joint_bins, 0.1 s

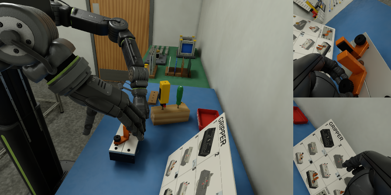R joints 66 70 -53 99 77 -69 10, 555 -362 348, 0 0 -100, 97 26 0, 81, tips 13 -10 103, 18 89 104, 3 90 105, -11 90 102, -24 88 86. L joints 79 14 -112 73 101 -28 -22, 536 -54 111, 0 1 -100, -28 96 1, 21, tips 13 -25 104, 20 -59 105, 6 -58 105, -8 -34 52, -18 -34 46. Torso joints 878. Base. Camera 653 -596 570, -13 85 -51, 99 16 3

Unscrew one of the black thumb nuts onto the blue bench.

128 128 128 128 128 128 128 255 128 128 128 128 128 128 128 128 128 128 128 128 128 128 128 128 129 129 136 78 122 192 18 128 128 128 128 127 129 128 128 128 128 128 127 128 128 127 128 128 128 128
